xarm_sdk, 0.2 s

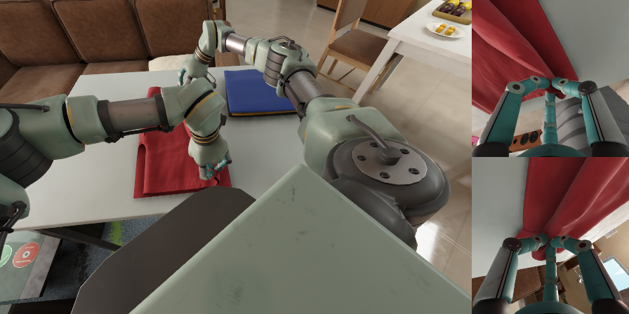R 693 -316 47, 34 48 -81, 26 78 57, 2, tips 0 -12 145, 5 5 143, -6 5 144. L 326 -180 52, 0 0 -100, -52 -85 0, 5, tips 0 11 145, 9 -5 144, -9 -5 144. Base. Head -41 56. Camera 79 -50 524, 42 -37 -83, -66 -75 0
right.set_servo_cartesian([693.0, -316.3, 46.9, 144.8, 8.0, 155.6])
right.set_gripper_position(11)
right.move_thumb(0.0, -12.3, 144.7)
right.move_index(4.8, 4.9, 143.0)
right.move_middle(-5.9, 4.8, 143.7)
left.set_servo_cartesian([326.2, -180.1, 52.2, 179.9, -0.3, -31.7])
left.set_gripper_position(27)
left.move_thumb(0.0, 11.1, 144.6)
left.move_index(8.5, -5.0, 143.9)
left.move_middle(-8.6, -5.0, 143.7)
base.move(0.0, 0.0, 0.0)
head.move(-41.4, 56.0)

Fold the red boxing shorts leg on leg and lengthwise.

right.set_servo_cartesian([693.3, -316.4, 46.1, 144.9, 8.2, 156.0])
right.set_gripper_position(0)
right.move_thumb(0.0, -0.4, 138.6)
right.move_index(-5.5, -3.1, 135.8)
right.move_middle(6.4, -3.8, 135.2)
left.set_servo_cartesian([325.5, -180.8, 50.5, 179.9, -0.3, -31.6])
left.set_gripper_position(0)
left.move_thumb(0.0, 0.4, 139.1)
left.move_index(-5.2, 2.8, 134.9)
left.move_middle(4.4, 2.0, 135.4)
base.move(-0.1, -0.1, 0.0)
